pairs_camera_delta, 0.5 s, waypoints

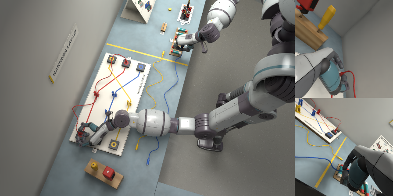R 212 -302 1705, -7 30 95, -96 -28 2, 0, tips 23 45 133, 28 64 136, 9 54 87. L -372 190 1465, -95 -11 29, 18 -95 26, 14, tips 24 -34 133, 26 -82 135, 9 -55 93. Base. Camera 1495, 4 -41 -91

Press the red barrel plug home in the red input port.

R: position x=+0 y=+0 z=+0 grip=+1 thumb thumb_x=+2 thumb_y=+4 thumb_z=-1 index index_x=+1 index_y=-5 index_z=-3 middle middle_x=+0 middle_y=+0 middle_z=+1 | L: position x=-3 y=-1 z=+0 rotation rx=+0.0 ry=+0.0 rz=-0.1 grip=+1 thumb thumb_x=+0 thumb_y=+1 thumb_z=+1 index index_x=+0 index_y=+0 index_z=+0 middle middle_x=+0 middle_y=+0 middle_z=+0 | base forward=+0 left=+0 turn_left=+0.0
